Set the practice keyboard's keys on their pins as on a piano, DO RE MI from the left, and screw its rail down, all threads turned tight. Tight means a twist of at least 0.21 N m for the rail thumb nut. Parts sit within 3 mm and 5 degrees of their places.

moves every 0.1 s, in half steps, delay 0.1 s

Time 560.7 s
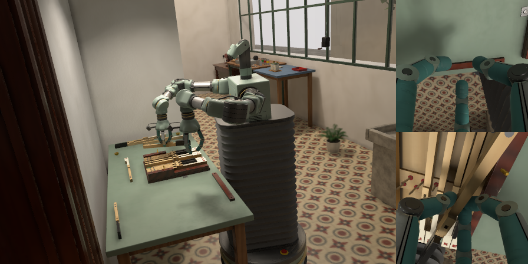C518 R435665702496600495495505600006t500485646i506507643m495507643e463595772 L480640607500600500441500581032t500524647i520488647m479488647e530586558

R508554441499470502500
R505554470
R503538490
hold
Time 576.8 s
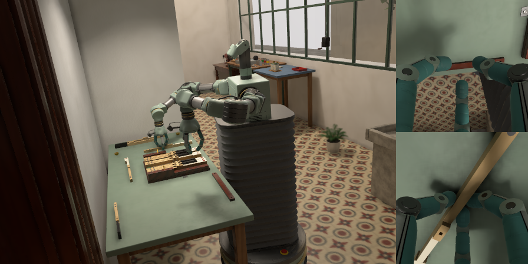C518 R422691764500600500474500597012t500483645i510508644m490508644e476607802 L480640607500600500441500581032t500524647i520488647m479488647e530586558

Rt500508496i493495495m507495495
Rt500520490i479487484m523486484
Rt500528483i470482473m533481473
R502494501i477483479m524483480
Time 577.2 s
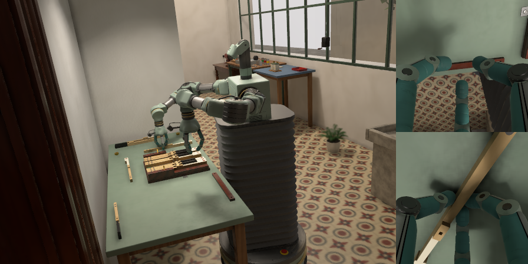C518 R422691764500600500474500597008t500483645i507506643m492507643e476607802 L480640607500600500441500581032t500524647i520488647m479488647e530586558

R503478500t500526484i476483478m524483479
R503460500
R503444500
R502440501
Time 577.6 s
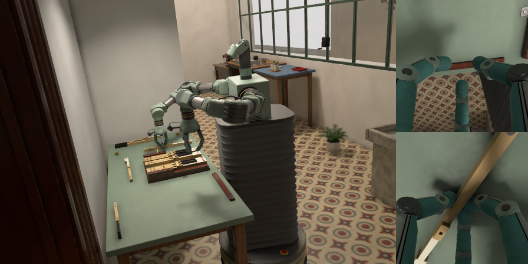C518 R422688764500600500474500597005t500484645i505506642m495506642e477606803 L480640607500600500441500581032t500524647i520488647m479488647e530586558

R502454501
hold
hold
hold
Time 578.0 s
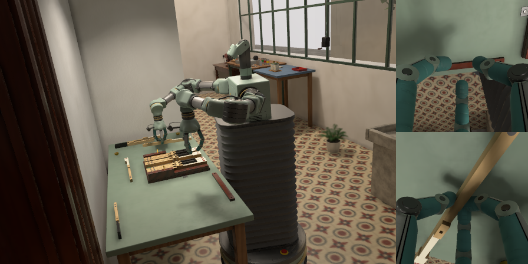C518 R422681764500600500474500597005t500484645i505506642m496506642e477602804 L480640607500600500441500581032t500524647i520488647m479488647e530586558

hold
R503474500
R503448497
R507414480
R513400454
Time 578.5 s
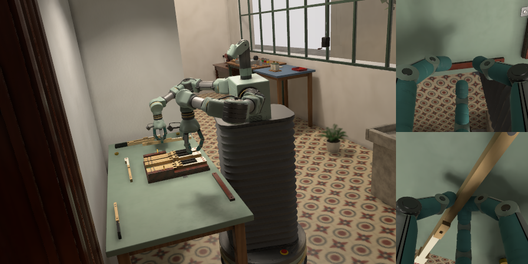C518 R422678764500600500474500597005t500484645i505506642m496506642e477600804 L480640607500600500441500581032t500524647i520488647m479488647e530586558

R521416416
R527446384
R530476366500502497500
R531490356
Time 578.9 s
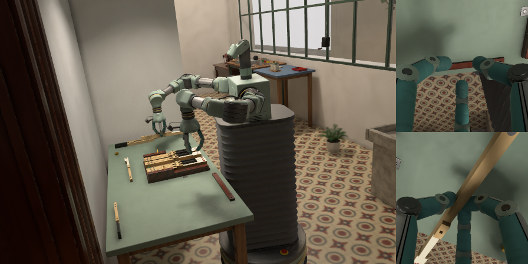C518 R424665753500600500474500597005t500484645i505506642m496506642e475592801 L480640608500600500441500581032t500524647i520488647m479488647e530586558

R531496356
R532498354498502499500
R534496355
R534496355498502499500
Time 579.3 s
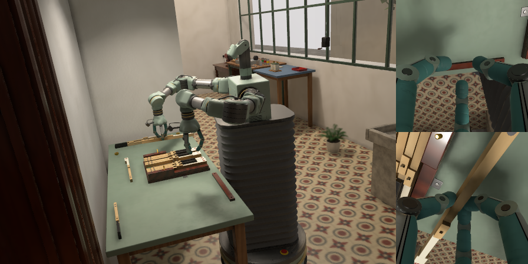C518 R429664727501600500475501597005t500484645i505506642m496506642e467592783 L480640607500600500441500581032t500524647i520488647m479488647e530586558

R534498355
R534498355498502499500
R532500357
R531506361
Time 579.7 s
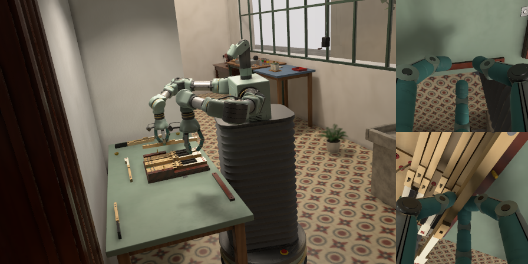C518 R434664706502600500476501597005t500484645i505506642m496506642e462593769 L480640607500600500441500581032t500524647i520488647m479488647e530586558

R527526384
R521548413497500500500
R513554451
R507546480
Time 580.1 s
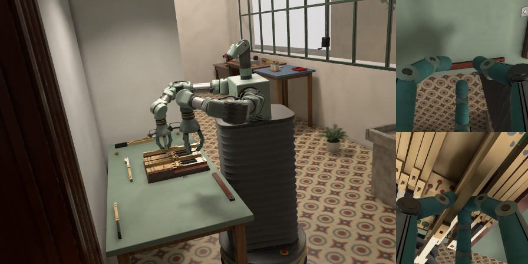C518 R438668685502600499476501597005t500484645i505506642m496506642e460596752 L480640607500600500441500581032t500524647i520488647m479488647e530586558

R503528497
hold
hold
hold
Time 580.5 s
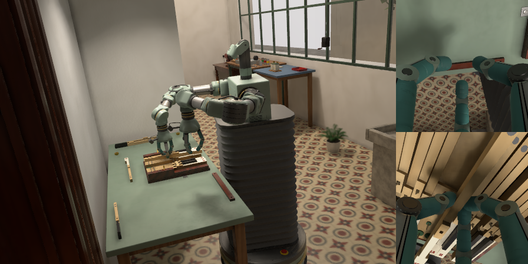C518 R439674682502600498476502597005t500484645i505506642m496506642e460601749 L480640607500600500441500581032t500524647i520488647m479488647e529586558

hold
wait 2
R502496504
R500496506
hold
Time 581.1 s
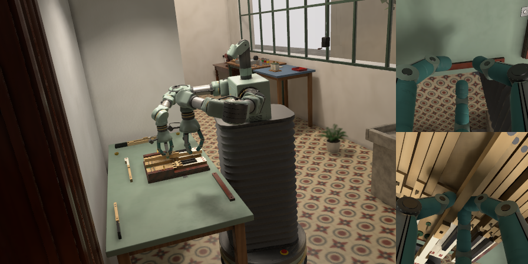C518 R439674682502600498476502597005t500484645i505506642m496506642e460601749 L480640607500600500441500581032t500524647i520488647m479488647e530586558

R502496504
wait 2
R503498500
R504498498503502500500
R504502498
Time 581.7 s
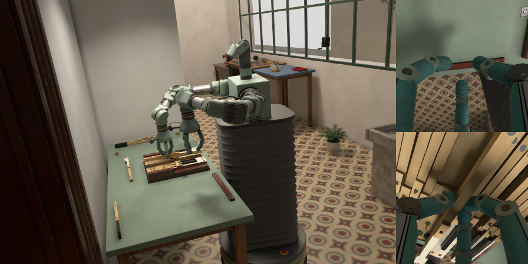C518 R439674683502600498476502597005t500484645i505506642m496506642e460601749 L480640607500600500441500581032t500524647i520488647m479488647e530586558

R503504500
R502508501500500500500
R503510503
R503512503
